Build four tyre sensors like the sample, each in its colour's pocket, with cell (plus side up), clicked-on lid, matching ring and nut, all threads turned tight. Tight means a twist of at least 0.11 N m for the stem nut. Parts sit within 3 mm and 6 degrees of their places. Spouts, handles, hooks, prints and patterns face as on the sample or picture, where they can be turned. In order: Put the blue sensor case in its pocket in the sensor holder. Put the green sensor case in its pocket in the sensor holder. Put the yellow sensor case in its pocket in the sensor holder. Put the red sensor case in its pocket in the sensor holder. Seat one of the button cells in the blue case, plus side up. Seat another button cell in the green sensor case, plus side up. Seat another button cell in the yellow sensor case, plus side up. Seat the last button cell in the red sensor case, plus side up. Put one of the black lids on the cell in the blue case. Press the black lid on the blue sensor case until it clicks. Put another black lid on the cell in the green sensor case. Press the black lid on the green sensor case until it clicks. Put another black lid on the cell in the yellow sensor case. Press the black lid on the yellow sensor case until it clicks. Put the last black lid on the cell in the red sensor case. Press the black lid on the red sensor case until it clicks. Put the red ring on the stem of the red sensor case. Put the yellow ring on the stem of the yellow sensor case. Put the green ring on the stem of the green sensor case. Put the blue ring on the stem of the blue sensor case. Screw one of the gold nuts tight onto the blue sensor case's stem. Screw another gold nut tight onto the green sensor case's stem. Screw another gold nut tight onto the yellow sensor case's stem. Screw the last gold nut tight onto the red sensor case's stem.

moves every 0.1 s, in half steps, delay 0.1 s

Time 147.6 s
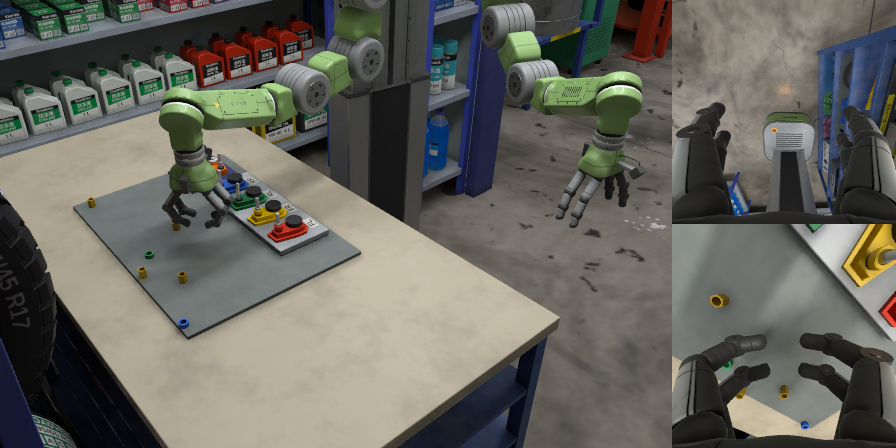C534 R426689535501600501599499488032t518476630i518524630m482523631r482477631e480635589 L635687544500600500414500448126t518574647i518426647m482426647r482574647e615645616

R411534455497446504500
R424536462498454502500
R446528474498466502500
R466516484497478504500
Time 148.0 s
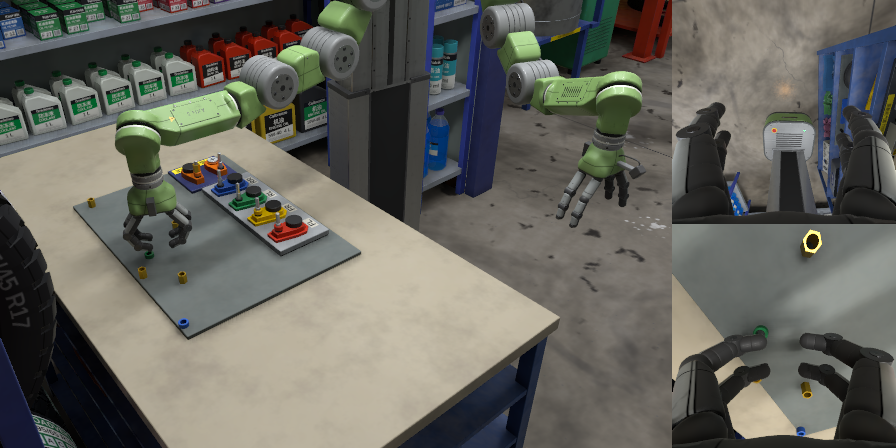C534 R408696525501600501596499527032t518476630i518524630m482523631r482477631e464626577 L635687544500600500414500448126t518574647i518426647m482426647r482574647e615645616

R487506495497490504500
R498500502
R501500504498500502500
hold
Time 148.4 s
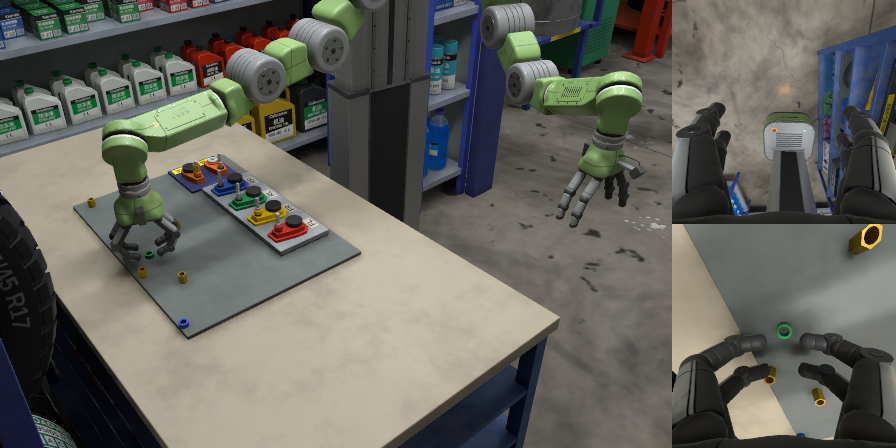C534 R403698522500600500593500536032t518476630i518524630m482523631r482477631e460622574 L636687544500600500414500448126t518574647i518426647m482426647r482574647e615645616

hold
R502502502
R502508502
R502514502
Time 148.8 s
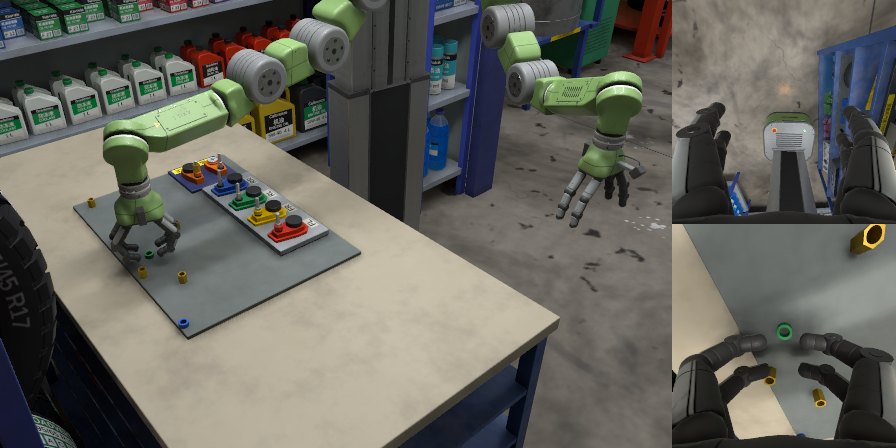C534 R403699522500600500593500536032t518476630i518524630m482523631r482477631e460623574 L636687544500600500414500448126t518574647i518426647m482426647r482574647e615645616

R502518502
R501518504
R501514504t500503500i500498500m500498500r500502500
R501510504t500505500i500495500m500495500r500505500
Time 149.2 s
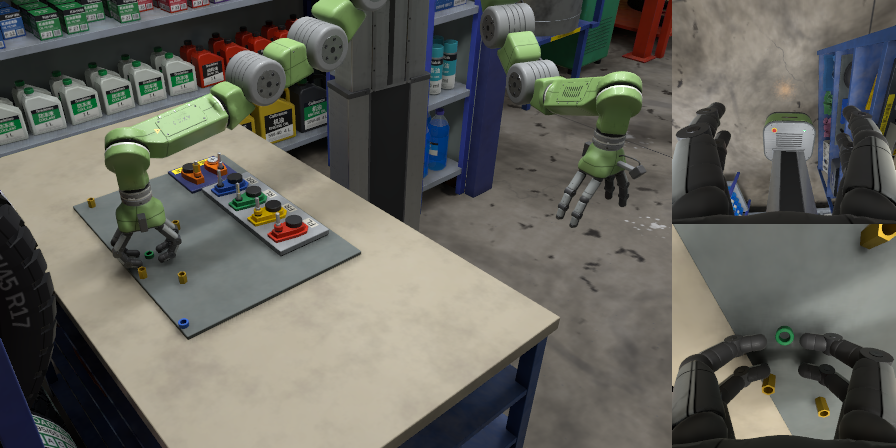C534 R403703522500600500593500536032t518476630i518524630m482523631r482477631e459623573 L636687544500600500414500448126t518574647i518426647m482426647r482574647e615645616

R502504502t500505500
R502500502i500495500m500495500r500505500
Rt500502500i500495500m500495500r500505500
Rt500502500i500495500m500495500r500505500
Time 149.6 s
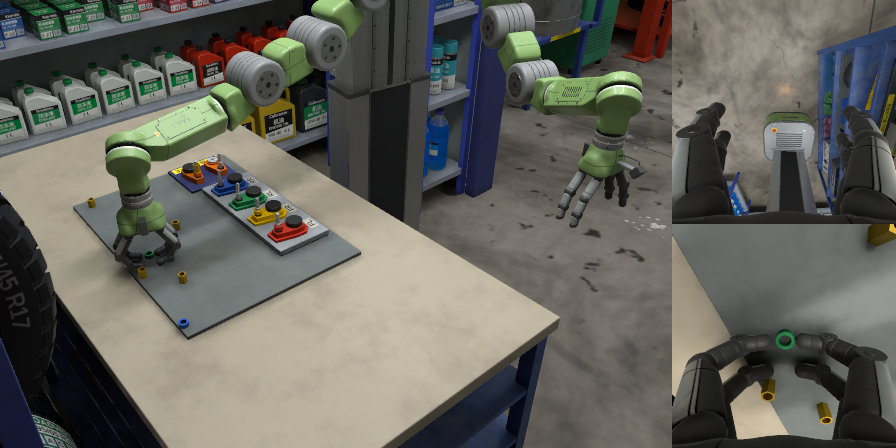C534 R403704522500600500593500536022t518481630i518519630m482519630r482481631e459624573 L636687544500600500414500448126t518574647i518426647m482426647r482574647e615645616

Rt500503500
R501498504t500503500
R508494510500504500500t500500499i500498499m500499499r500502499
R515490519500512500500t500501499i500495498m500496498r500504498
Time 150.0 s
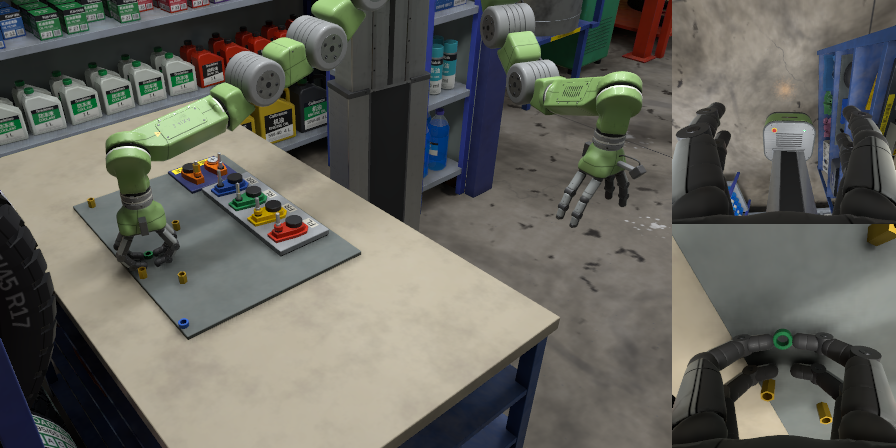C534 R403704522500600500593500536017t518483631i518516631m482514630r482486630e459624573 L636687544500600500414500448126t518574647i518426647m482426647r482574647e615645616

R530478536500524500500t500501498i500494497
R543466553500538500500t500504499i500494498m500495499r500504499
R560456570500548500500r500503499
R569450580500556498500r500503499e569534568 Le500500498
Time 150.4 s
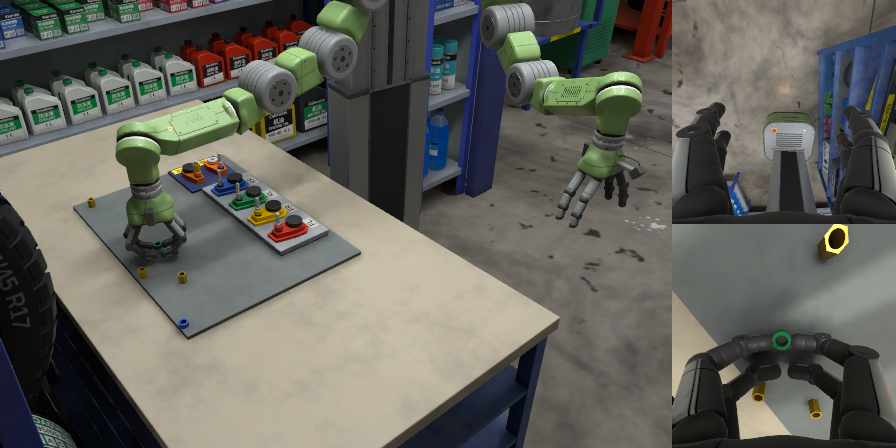C534 R408701528499600500598501521015t518483630i518514630m482510629r482489629e466632581 L635687544500600500414500448126t518574647i518426647m482426647r482574647e615645616

R574448585500558498500i500494498e569522568 Le500502498
R573448587500560498500i500495498r500500501
R573456589503560496500t500503499i500496499m500501501r500498501
R571462588503560496500t500502499i500497499m500502501
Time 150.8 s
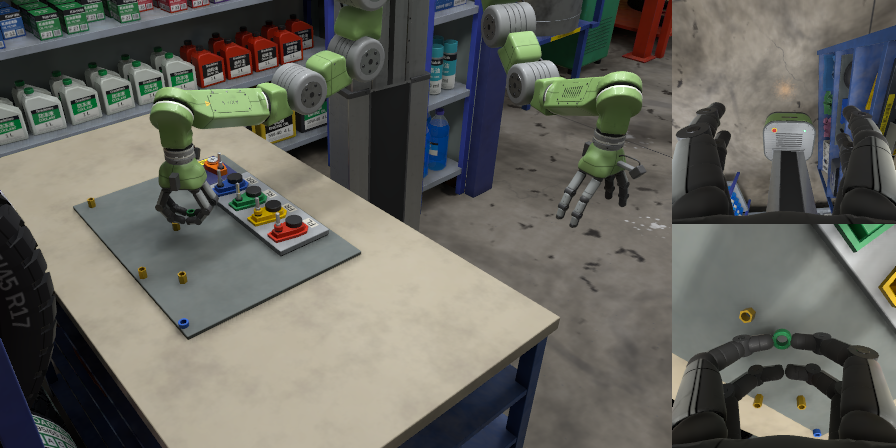C534 R423690545498600499598501480015t518483631i518514630m482508629r482492628e482638596 L636687544500600500414500448126t518574647i518426647m482426647r482574647e615645616

R565472579503554496500i500498499m500503501r500498501
R556482569500548498500r500498501
R540492550500536498500t500501499
R524498533503522496500
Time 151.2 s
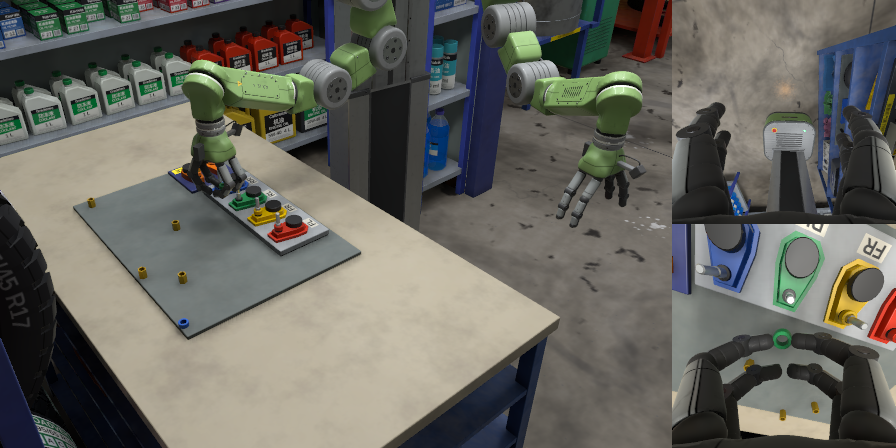C534 R436684561499600499583500445016t518483631i518515631m482511630r482490629e495641608 L636687544500600500414500448126t518574647i518426647m482426647r482574647e615645616

R511500516503510496500i500498499
hold
Rt500502499i500497499
Rt500503499i500496498m500499499r500501499
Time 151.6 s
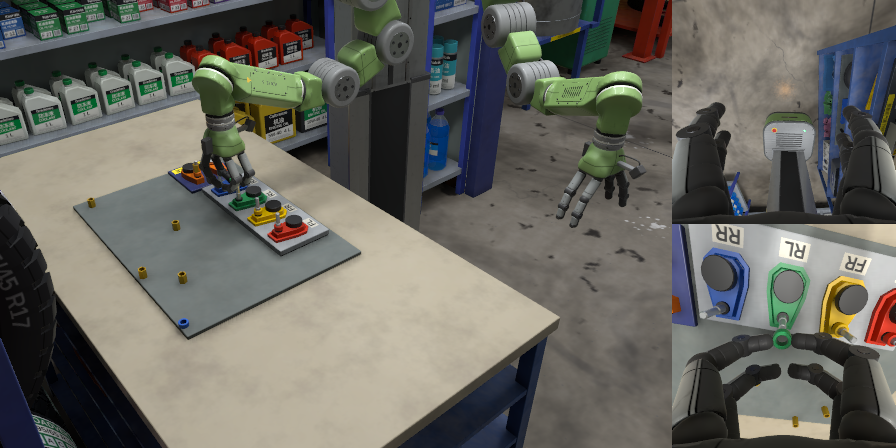C534 R440684565500600500577500436016t518483631i518515631m482511630r482489630e498641611 L636687544500600500414500448126t518574647i518426647m482426647r482574647e615645616

R501498504
R503504507t500504499i500495498m500498499r500502499
R507514507m500498500
R508526510t500503499
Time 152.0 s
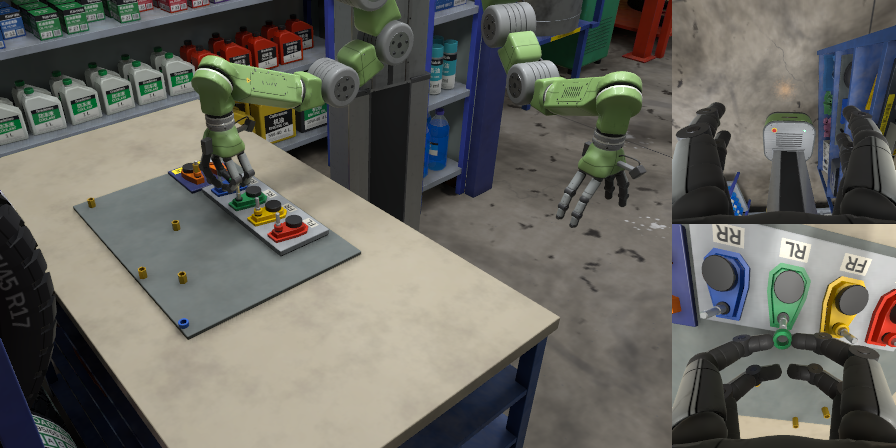C534 R440684565500600500577500437015t518483631i518515631m482510629r482490629e498641611 L636687544500600500414500448126t518574647i518426647m482426647r482574647e615645616

R506532509m500500501
R505534507t500502499i500496499r500499501
R502530502m500501501
R502524502i500497499m500501500
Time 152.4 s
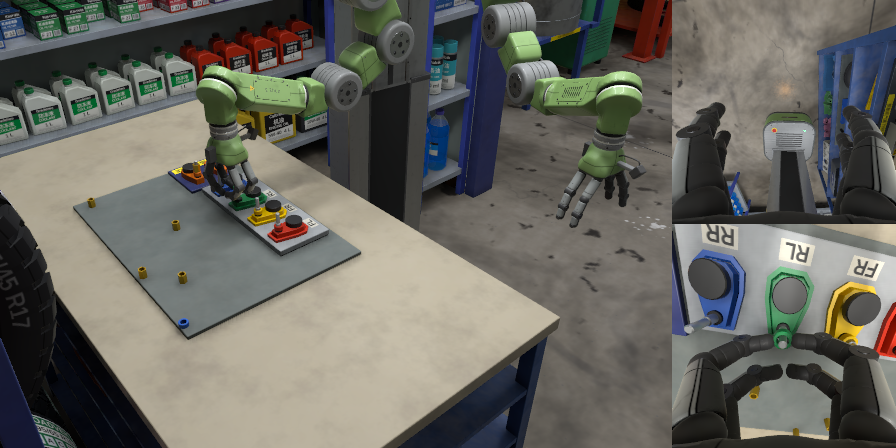C534 R441690566500600500577500437015t518484631i518515631m482509630r482490629e500645612 L636687544500600500414500448126t518574647i518426647m482426647r482574647e615645616

R500516502500500502500t500501499m500502500
R502510502r500499500
R502506502
Rt500501500i500499500m500499500
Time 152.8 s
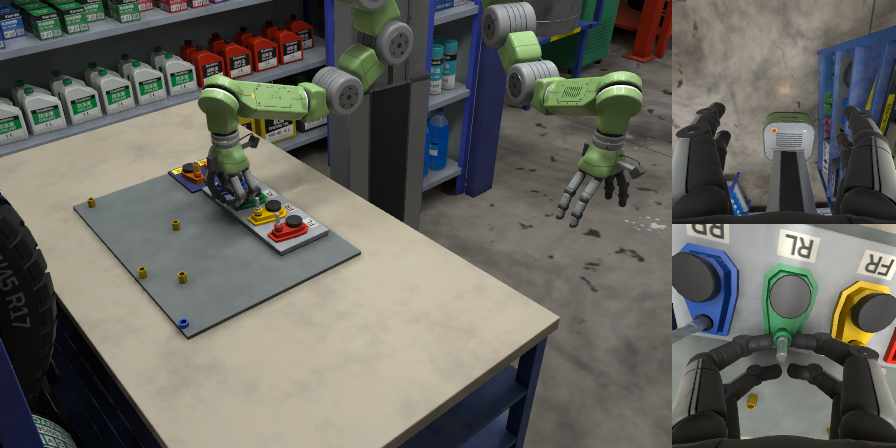C534 R441695566500600500577500437016t518483631i518515631m482511630r482489630e501648613 L636687544500600500414500448126t518574647i518426647m482426647r482574647e615645616

R499498504t500500501i500501500m500499500
Rt500499500i500502500m500501500r500499500
Rt500498500i500502500m500502500r500498500
Rt500497500i500503500m500503500r500497500
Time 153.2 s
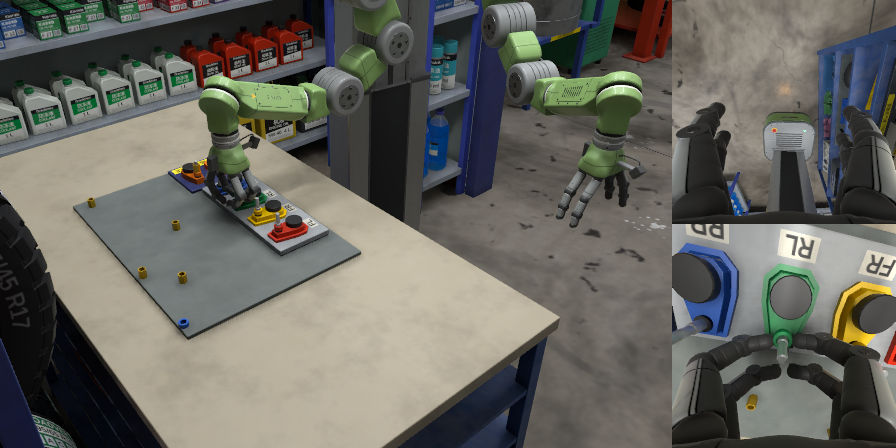C534 R441695566500600500577500437018t518483631i518516631m482511630r482489630e501648613 L636687544500600500414500448126t518574647i518426647m482426647r482574647e615645616

Rt500495500i500505500m500507500r500494500
Rt500494500i500507500m500511501r500490501
Rt500496500r500491501
hold
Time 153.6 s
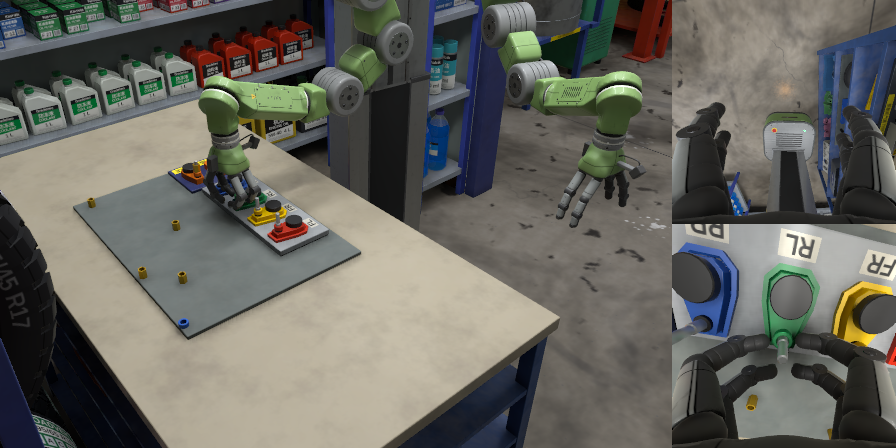C534 R441695566500600500577500437027t518477631i518521631m482517630r482483630e501648613 L636687544500600500414500448126t518574647i518426647m482426647r482574647e615645616

Ri500501499r500497500
Rt500501499
R502494502m500501500
R502490500
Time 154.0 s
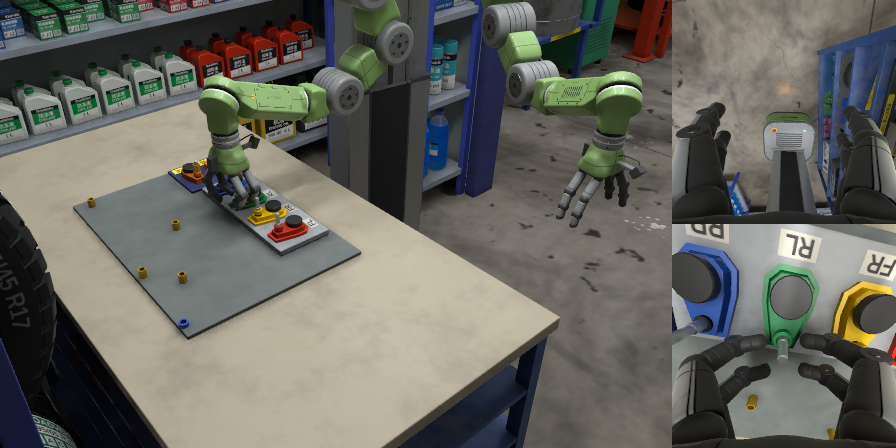C534 R441695566500600500577500437032t518476631i518524631m482523631r482477630e501648613 L636687544500600500414500448126t518574647i518426647m482426647r482574647e615645616

R499480494
R497470481498500502500
R493458458493502505500
R492452435491502506500
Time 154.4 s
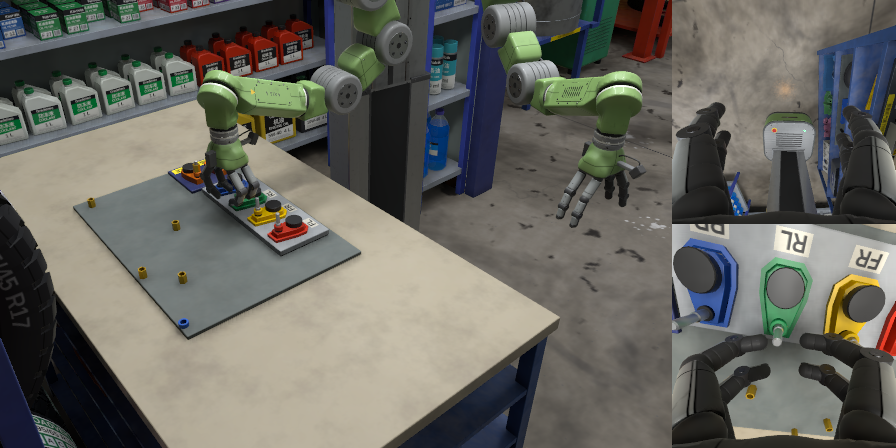C534 R441690563499600499577500437031t518477630i518524630m482524631r482477630e500646612 L636687544500600500414500448126t518574647i518426647m482426647r482574647e615645616

R488452412488502510500
R485456395486504512500
R484466387486504512500
R485476385486504512500
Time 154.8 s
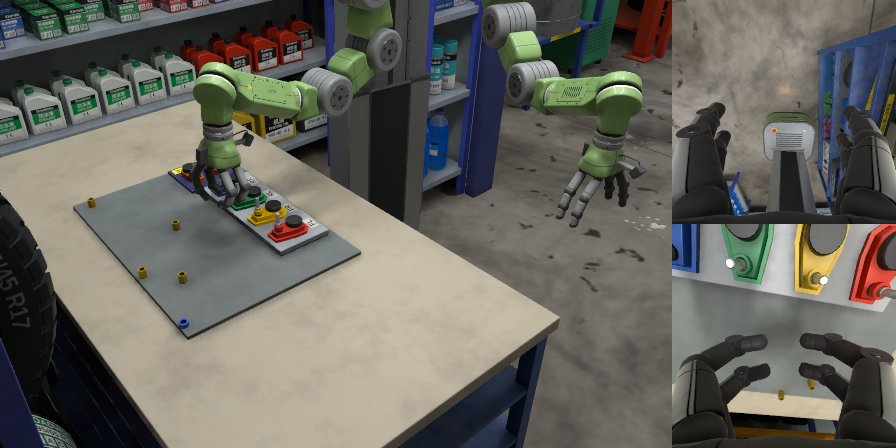C534 R437681544492599491576501435031t518477630i518524630m482524631r482477630e494644603 L636687544500600500414500448126t518574647i518426647m482426647r482574647e615645616

R485490385483502513500
R485500385483502513500
R485512385483502513500
R485520385483504513500
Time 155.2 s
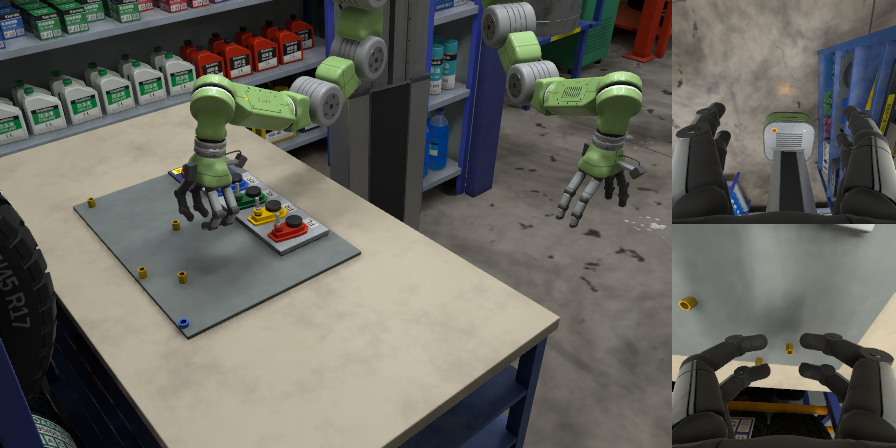C534 R434680519483597482574501433031t518477630i518524630m482524631r482477630e489644590 L636687544500600500414500448126t518574647i518426647m482426647r482574647e615645616

R485530385483504513500
R483536385483504513500
R484540387483502513500
R484540387483502515500
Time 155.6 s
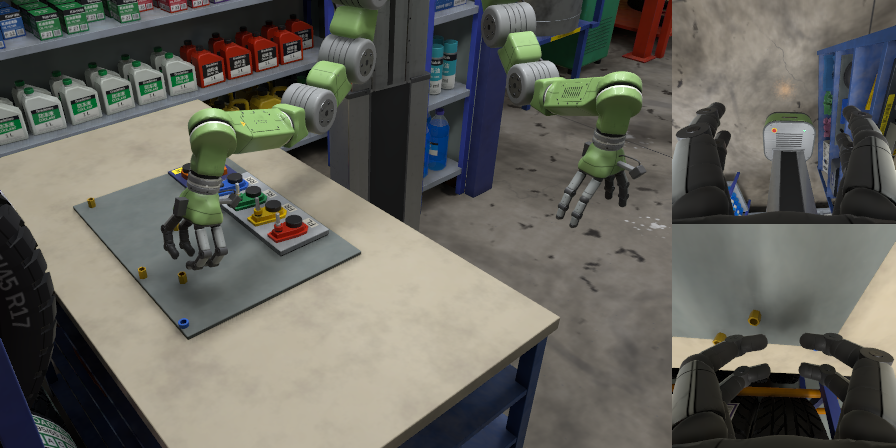C534 R430687494475593474573501431031t518477630i518524630m482524631r482477630e486642578 L636687544500600500414500448126t518574647i518426647m482426647r482574647e615645616

R486538398483502513500
R488532412486502512500
R491522437488502508500
R495512462493502507500
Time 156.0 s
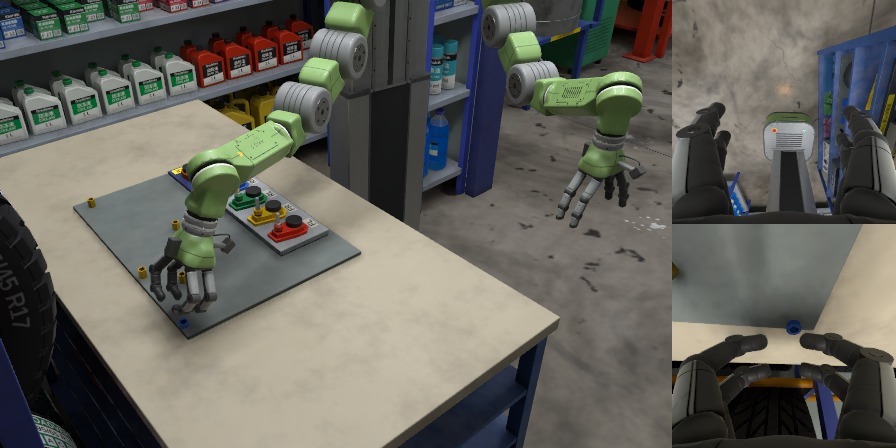C534 R427694473467588467571501430031t518477630i518524630m482524631r482477630e483636565 L636687544500600500414500448126t518574647i518426647m482426647r482574647e615645616

R499506486495500503500
R500502498
hold
hold
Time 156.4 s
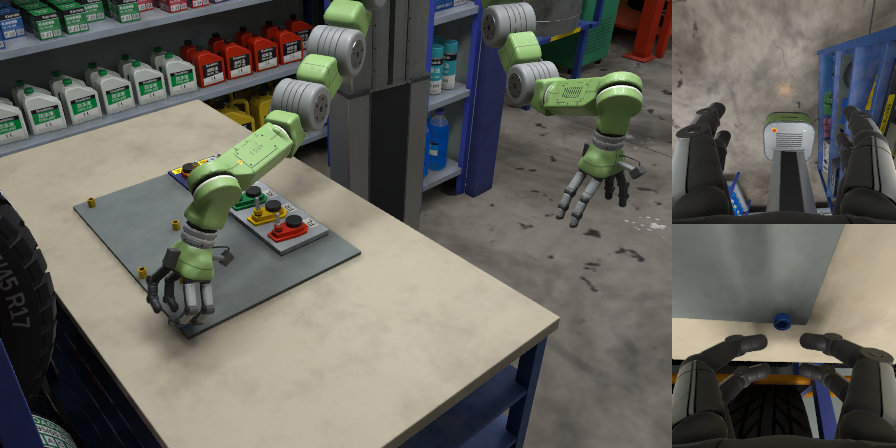C534 R426696470465587465571500430031t518477630i518524630m482524631r482477630e483633561 L636687544500600500414500448126t518574647i518426647m482426647r482574647e615645616

hold
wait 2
R501494504
hold
hold
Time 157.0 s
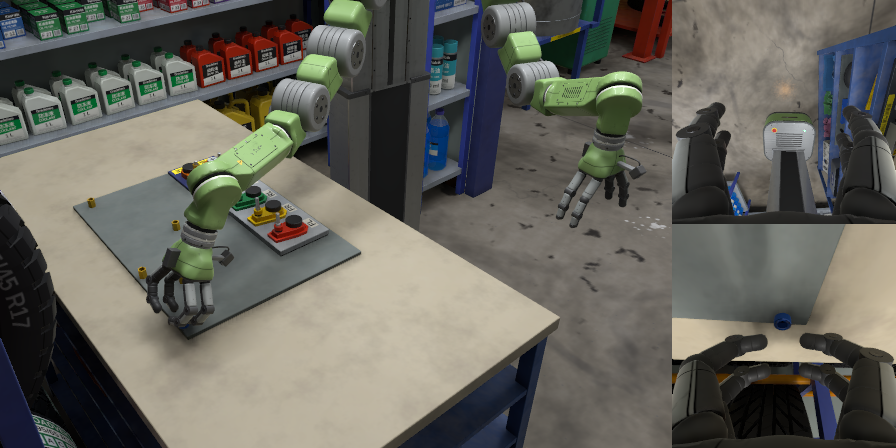C534 R426696470465587464571500430031t518477630i518524630m482524631r482477630e483633561 L636687544500600500414500448126t518574647i518426647m482426647r482574647e615645616

hold
R502502502
R504508503
R503516505
R503520505
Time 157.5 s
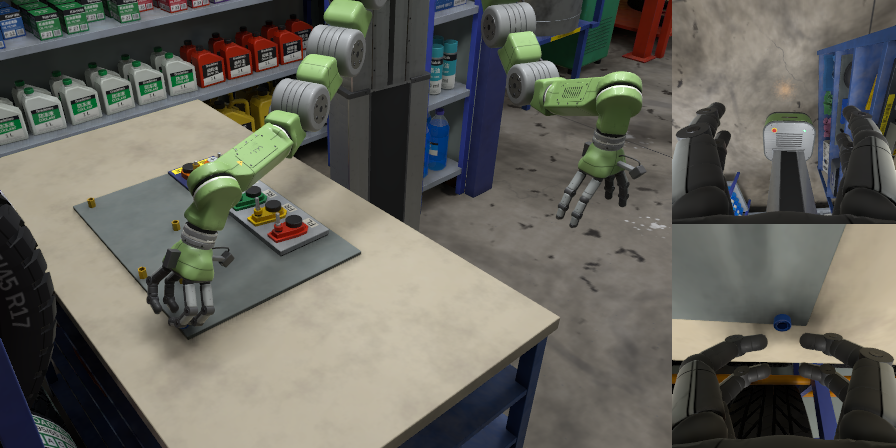C534 R426697470465587464571500430031t518477630i518524630m482524631r482477630e483633561 L636687544500600500414500448126t518574647i518426647m482426647r482574647e615645616

R501518504
R501512504t500503500i500497500m500497500r500503500
R501508504t500505500i500495500m500495500r500505500
R501504504m500495500
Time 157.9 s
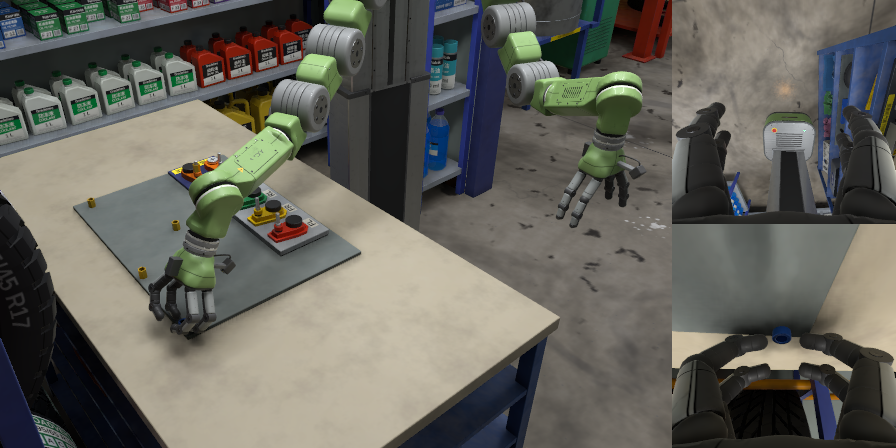C534 R427701470465587465571500430030t518477630i518523630m482523631r482477630e483633561 L636687544500600500414500448126t518574647i518426647m482426647r482574647e615645616

Ri500495500m500495500r500505500
Rt500502500i500495500m500495500r500505500
Rt500502500m500495500
Rt500503500i500496500r500503500
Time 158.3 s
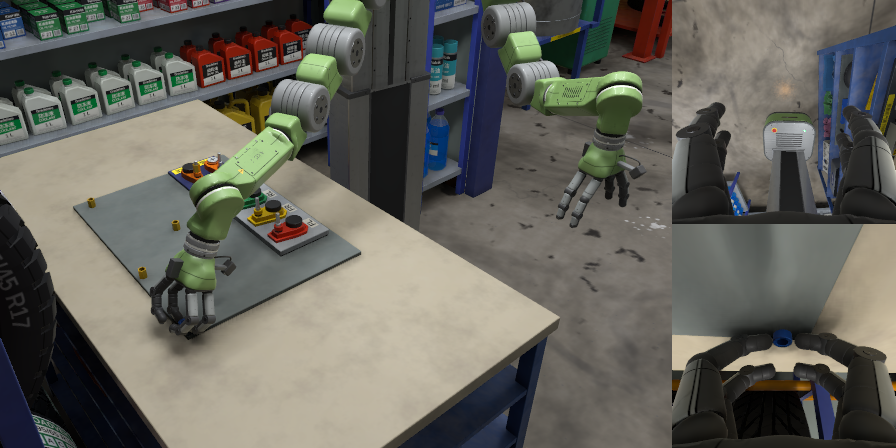C534 R427701470465587464571500430020t518482630i518518630m482517631r482483630e483633561 L636687544500600500414500448126t518574647i518426647m482426647r482574647e615645616

R501498506t500503501
R501494514500502502500t500499500i500499500m500499499
R501488529500504502500t500501499i500496498m500496498r500504498
R500474555500508500500t500501498i500495497m500495497
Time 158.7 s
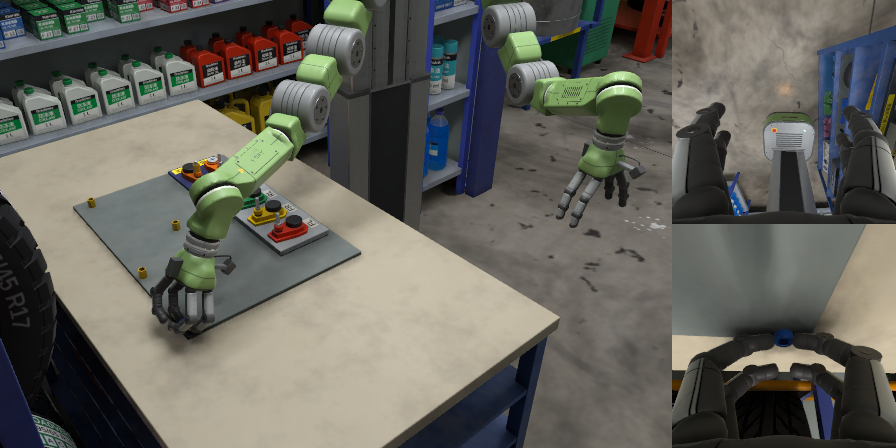C534 R427701471465587465571500429017t518484631i518516631m482514631r482486630e483634562 L636687544500600500414500448126t518574647i518426647m482426647r482574647e615645616

R498460579498510500500t500503498i500495498m500495498r500505498
R497450603500514500500t500504499i500495499m500496499r500504499
R496444619500516500500
R497440626500518500500t500504499i500495498e526530580 Le500500498
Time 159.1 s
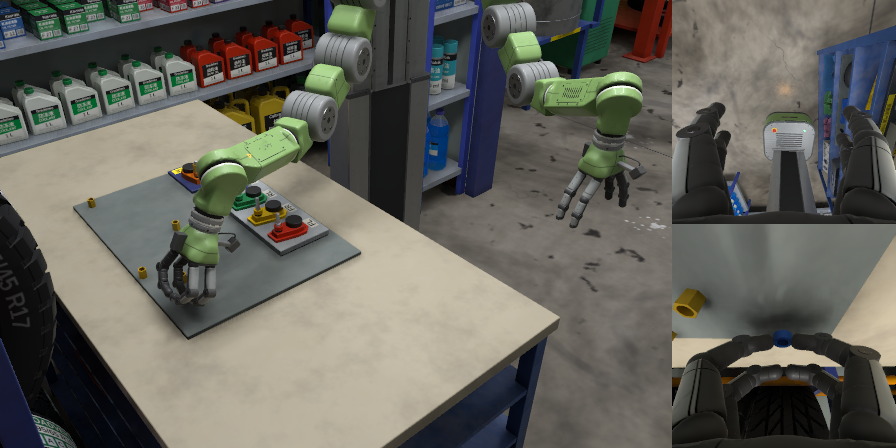C534 R426695485462586467566500425015t518483630i518515630m482509628r482491628e487645574 L636687544500600500414500448126t518574647i518426647m482426647r482574647e615645616

R497444628500518500500
R497448626502518500500t500503499i500495498m500501501r500499501
R497458626502518500500t500502499i500496499
R495468627502518500500i500497499m500502501r500498501
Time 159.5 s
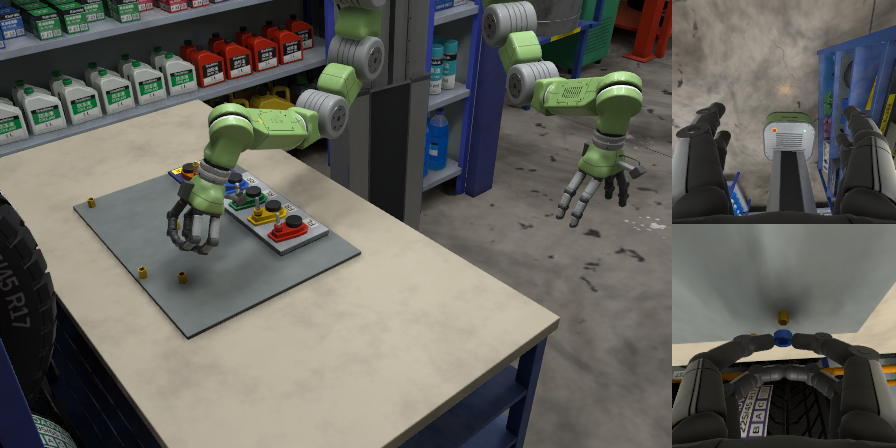C534 R426682514458586471555499417015t518484631i518515630m482508628r482492629e494653595 L636687544500600500414500448126t518574647i518426647m482426647r482574647e615645616

R495480627502518498500t500501499m500502501r500498501
R497490628502518498500i500497499m500502501r500498501
R497496628502518500500i500498499
R497500628502518500500t500501500
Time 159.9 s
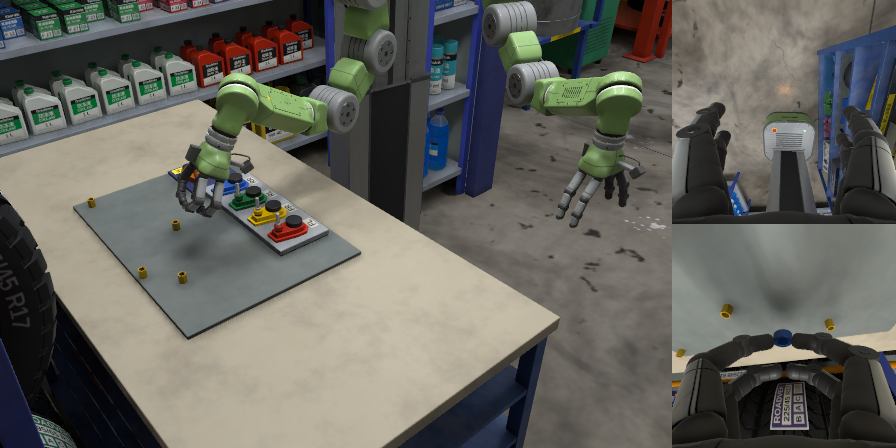C534 R425679537456586476546499411016t518483631i518515631m482510629r482490629e499655606 L636687544500600500414500448126t518574647i518426647m482426647r482574647e615645616

R497500628502518500500
R497500628502518500500r500499500
R497500626500518500500
R498504611500516500500
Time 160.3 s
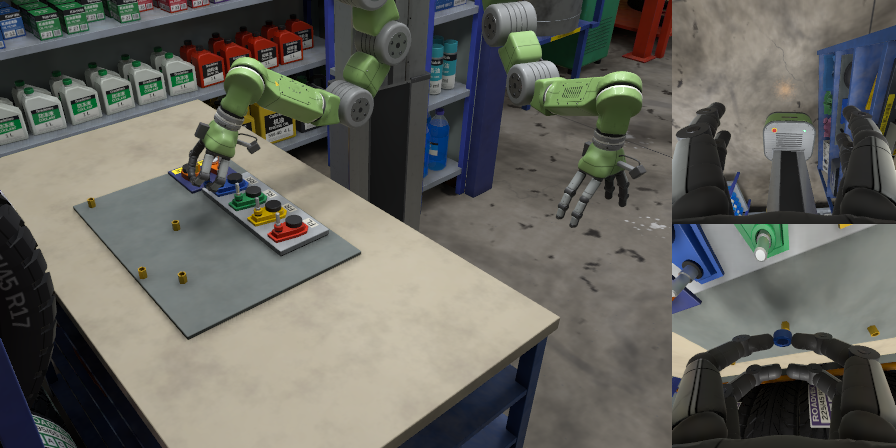C534 R425679562453586482535499406016t518483631i518515631m482510630r482489630e508658618 L636687544500600500414500448126t518574647i518426647m482426647r482574647e615645616

R497508595502514500500
R497510569502510500500
R498508542502506500500
R498504520502504500500m500501500
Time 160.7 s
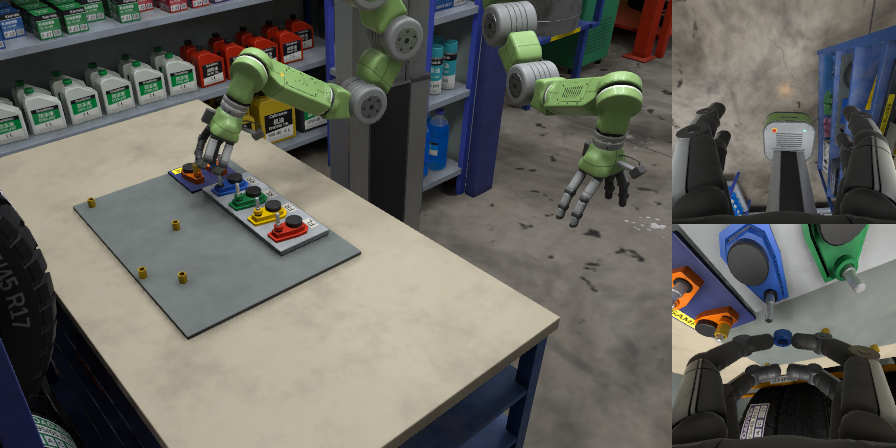C534 R424680582452586486527499404016t518483631i518515631m482510630r482489630e516658624 L636687544500600500414500448126t518574647i518426647m482426647r482574647e615645616

R500502510
hold
hold
Rt500502499
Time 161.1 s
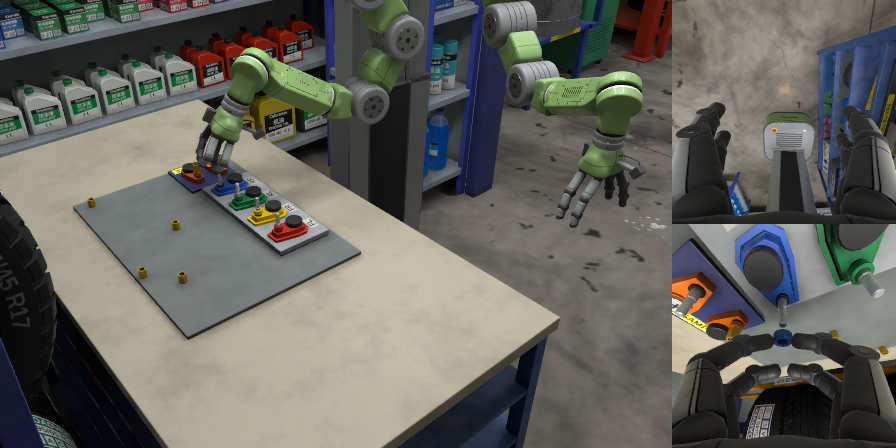C534 R424681584451586487525500403016t518483631i518515631m482511630r482489630e517658625 L636687544500600500414500448126t518574647i518426647m482426647r482574647e615645616

hold
R500500500m500499500r500501500
Rt500502499i500497499
hold
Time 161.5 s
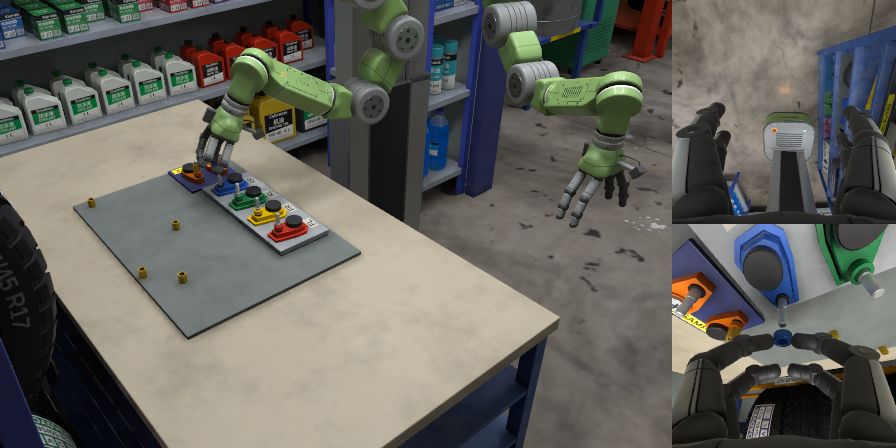C534 R424681584451586488525500403016t518483631i518515631m482511630r482489630e517658625 L636687544500600500414500448126t518574647i518426647m482426647r482574647e615645616

hold
R501500504i500498499
R503500505m500501500r500499500
R509506506
R511514506
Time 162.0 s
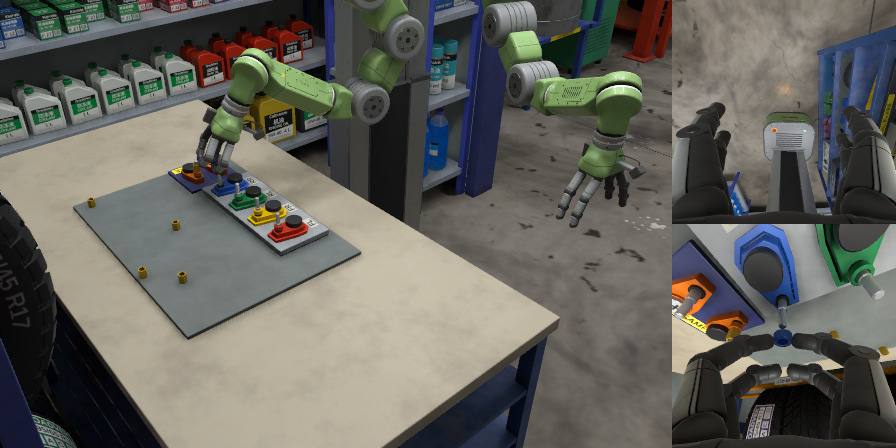C534 R425681584451586488525500403016t518483631i518515631m482510630r482489630e517658625 L636687544500600500414500448126t518574647i518426647m482426647r482574647e615645616

R509524504
R506530503
R504534503i500497499m500499500r500501500
R501530504
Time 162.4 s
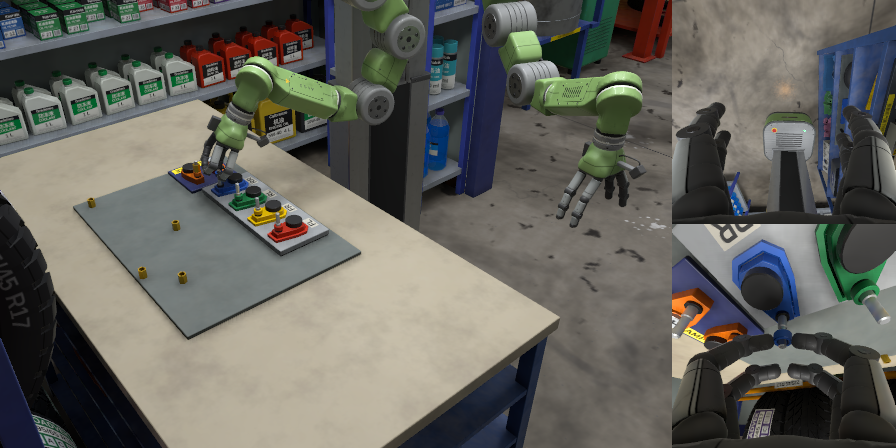C534 R426687584451586488525500403016t518483631i518515631m482511630r482489630e520660626 L636687544500600500414500448126t518574647i518426647m482426647r482574647e615645616

R499522504
R500516502
R500510502
R502506502i500498499
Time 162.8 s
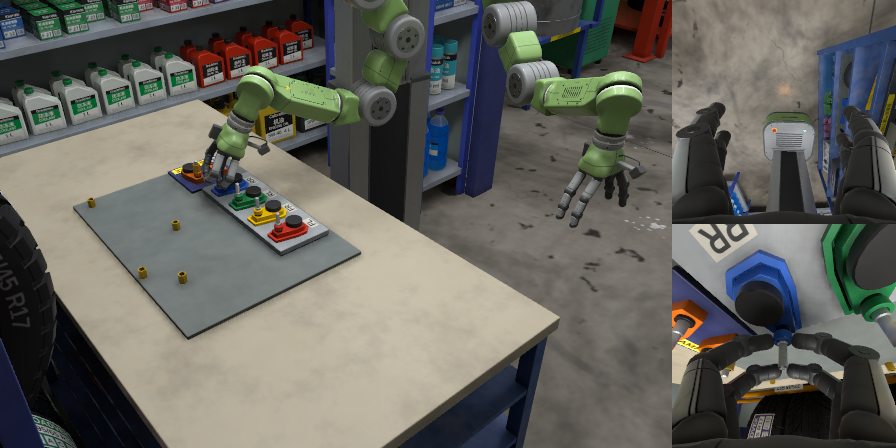C534 R426692585451586488525500403016t518483631i518515631m482510630r482489630e521661627 L636687544500600500414500448126t518574647i518426647m482426647r482574647e615645616

Rt500501500i500499500
Rt500499500i500501500m500501500r500499500
R500498502t500498500m500502500r500498500
Rt500498500i500502500m500503500r500497500
Rt500497500i500503500m500503500r500497500
Rt500495500i500506500m500508500r500492500
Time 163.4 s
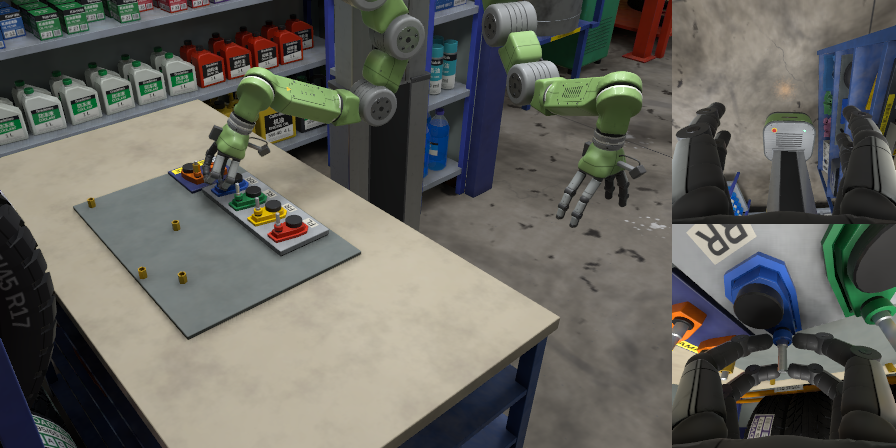C534 R426692584451586488525500403019t518482631i518516631m482512630r482488630e522661627 L636687544500600500414500448126t518574647i518426647m482426647r482574647e615645616

Rt500494500i500507500m500511501r500490501
Rt500497500
hold
hold
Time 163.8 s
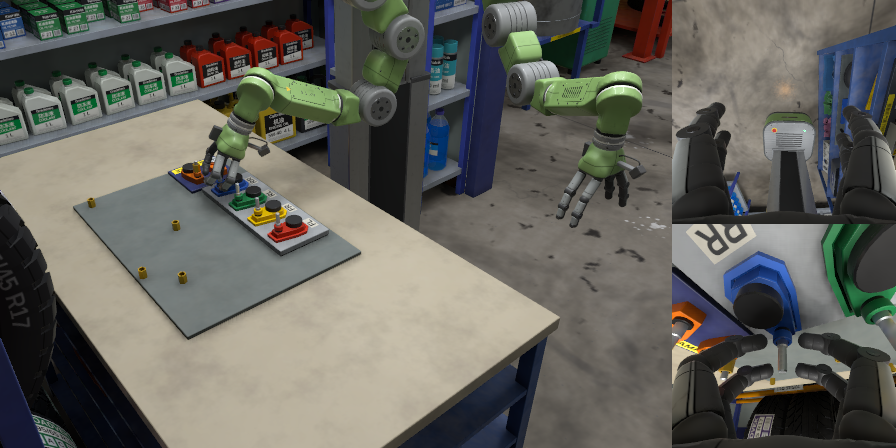C534 R426692584451586488525500403031t518476631i518523631m482521630r482479630e522661627 L636687544500600500414500448126t518574647i518426647m482426647r482574647e615645616

R502494502r500499500
R502486502i500500499r500499500
R499474504
R499462504
